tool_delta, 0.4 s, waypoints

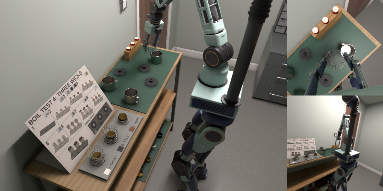R 45 850 1406, -12 98 16, 79 0 61, 69. Base. Camera 1004, 0 67 74, 100 0 0

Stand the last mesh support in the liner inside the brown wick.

R426360485510499456493
